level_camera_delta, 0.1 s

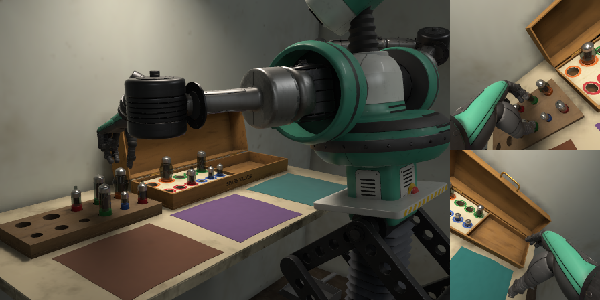R 215 170 1490, 0 100 0, -73 0 68, 96, tips 15 -12 123, 21 106 124, 4 106 125, -13 107 122, -28 104 102. L -258 270 1090, -1 100 0, 77 1 -64, 48, tips 15 -15 124, 24 -78 125, 7 -79 125, -10 -41 66, -21 -39 60. Base. Camera 1209, 0 21 98, 100 -2 0

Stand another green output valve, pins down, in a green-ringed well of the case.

R500500500 L474511466500500500501t500500500i500500500m500500500l500500500 B500500500
